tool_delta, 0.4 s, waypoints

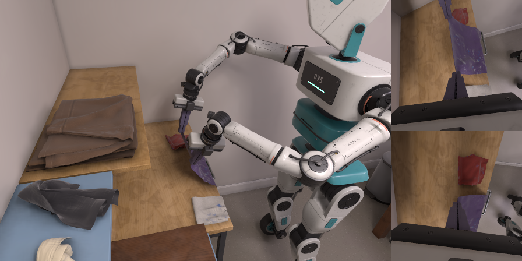R -49 650 984, -21 97 -9, 94 23 24, 2. L 8 650 764, -30 89 33, 94 23 24, 2. Base. Camera 1575, 1 55 83, 100 -3 0

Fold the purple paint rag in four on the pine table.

R502485527503500500498 L488484525503499501498 B500500500
